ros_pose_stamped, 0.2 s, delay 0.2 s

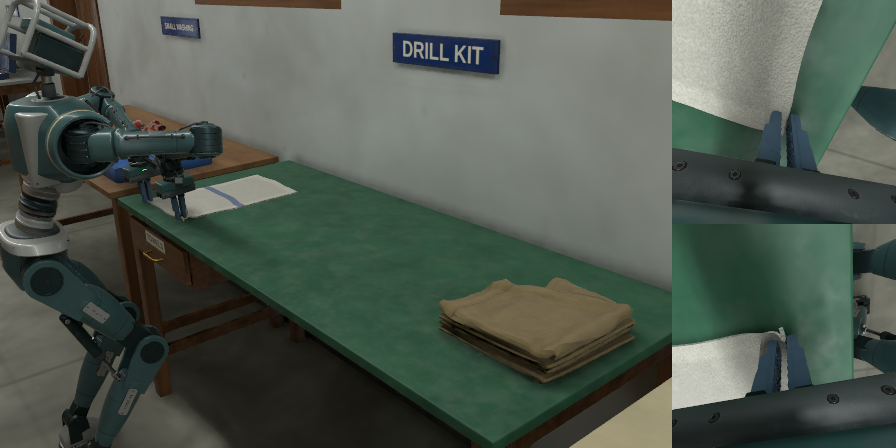R 332 -87 816, 7 0 -100, -100 -6 -7, 9. L 307 150 816, 7 0 -100, -99 -12 -7, 8. Base. Camera -367 -2040 1519, 51 78 -35, 83 -56 -4
right_pose: {position: {x: 0.3316, y: -0.0872, z: 0.8163}, orientation: {x: -0.728, y: 0.685, z: -0.022, w: 0.024}}
right_gripper: {position: 0.0085}
left_pose: {position: {x: 0.3074, y: 0.1501, z: 0.8161}, orientation: {x: -0.746, y: 0.665, z: -0.028, w: 0.022}}
left_gripper: {position: 0.0079}
base: {forward: 0.0000, left: 0.0000, turn_left: 0.000}

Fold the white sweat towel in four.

right_pose: {position: {x: 0.3327, y: -0.0880, z: 0.8138}, orientation: {x: -0.726, y: 0.687, z: -0.023, w: 0.022}}
right_gripper: {position: 0.0049}
left_pose: {position: {x: 0.3085, y: 0.1507, z: 0.8141}, orientation: {x: -0.746, y: 0.665, z: -0.022, w: 0.024}}
left_gripper: {position: 0.0043}
base: {forward: 0.0000, left: -0.0001, turn_left: 0.000}
